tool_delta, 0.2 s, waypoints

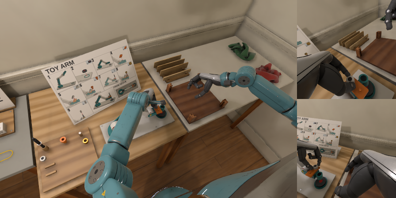R 257 587 484, -51 82 -26, -46 0 89, 29, tips 15 16 124, 15 77 125, 7 44 74. L 84 667 460, 42 91 3, 9 -1 -100, 8, tips 15 -30 124, 16 -61 125, 7 -45 63. Base. Camera 771, 6 81 59, 100 -7 0

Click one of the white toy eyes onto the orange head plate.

R500501501500500500501t500500500i500500500m500500500 L499500499501501501492t501489497i501510497m500500500 B500500500
